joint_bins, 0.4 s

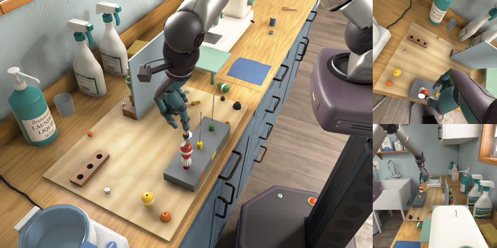R joints 11 49 60 96 124 -64 -83, 472 240 1064, -41 24 -88, 76 -44 -48, 14, tips 15 27 124, 15 67 126, 6 43 74, -10 40 66, -21 39 59. Torso joints 815. Base. Camera 338 780 1608, 15 -70 -70, -98 -22 0

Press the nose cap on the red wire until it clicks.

139 117 131 137 130 131 135 17 128 127 128 128 128 128 128 128 128 128 128 128 128 128 128 128 128 128 128
